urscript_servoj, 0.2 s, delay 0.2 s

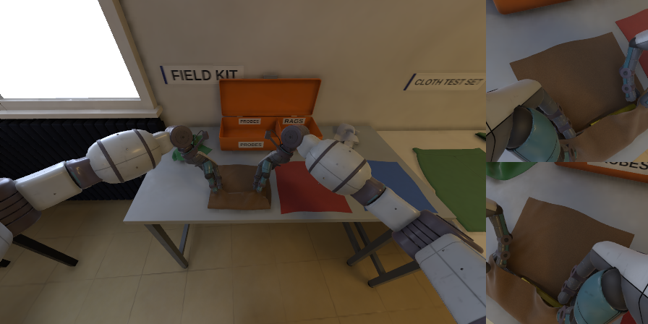R joints 67 34 -49 94 78 -90 50, 631 -64 862, -71 36 -60, 69 21 -69, 5, tips 21 45 153, 30 70 155, 6 71 154. L joints 83 45 -74 94 94 -75 47, 625 110 863, -73 -36 -59, -68 21 70, 6, tips 21 -45 153, 30 -73 155, 6 -71 154. Torso joints 481. Base. Head 0 45. Camera 197 0 1446, 71 0 -71, 0 -100 0
servoj([1.1697, 0.6020, -0.8616, 1.6329, 1.3635, -1.5740, 0.8697]) # right
rq_move(244) # right
set_thumb([0.021, 0.045, 0.153]) # right
set_index([0.030, 0.070, 0.155]) # right
set_middle([0.006, 0.071, 0.154]) # right
servoj([1.4499, 0.7924, -1.2959, 1.6362, 1.6472, -1.3124, 0.8254]) # left
rq_move(241) # left
set_thumb([0.021, -0.045, 0.153]) # left
set_index([0.030, -0.073, 0.155]) # left
set_middle([0.006, -0.071, 0.154]) # left
set_torso([0.481])
set_base([0.000, 0.000, 0.0000])
set_head([0.0012, 0.7864])

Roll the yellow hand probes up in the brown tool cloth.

rq_move(219) # right
set_thumb([0.021, 0.038, 0.153]) # right
set_index([0.030, 0.078, 0.155]) # right
set_middle([0.006, 0.078, 0.154]) # right
rq_move(221) # left
set_thumb([0.021, -0.039, 0.154]) # left
set_index([0.030, -0.077, 0.155]) # left
set_middle([0.006, -0.077, 0.155]) # left
